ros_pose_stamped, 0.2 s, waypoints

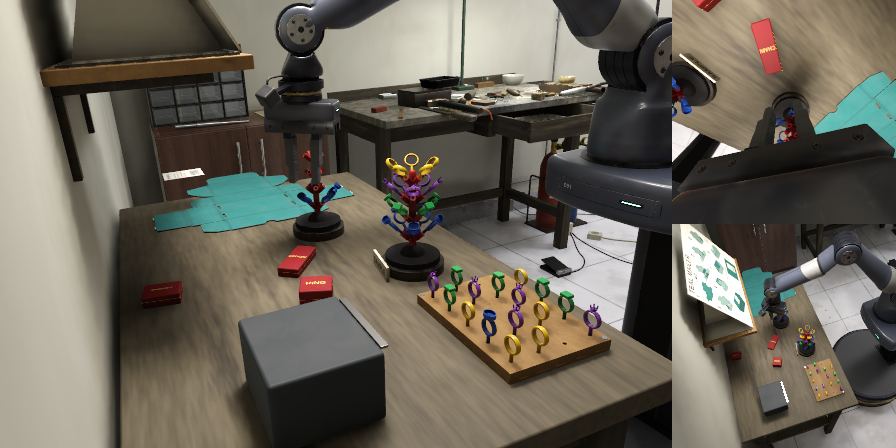R 605 -194 926, 3 -2 -100, 75 -66 4, 27. Base. Camera 918 552 1151, -41 -84 -36, -89 46 -6
pose: {position: {x: 0.6046, y: -0.1937, z: 0.9256}, orientation: {x: 0.911, y: 0.412, z: 0.010, w: 0.018}}
gripper: {position: 0.0271}
base: {forward: 0.0000, left: 0.0000, turn_left: 0.000}

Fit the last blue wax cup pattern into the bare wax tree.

pose: {position: {x: 0.6039, y: -0.1585, z: 0.9415}, orientation: {x: 0.794, y: 0.605, z: 0.027, w: 0.038}}
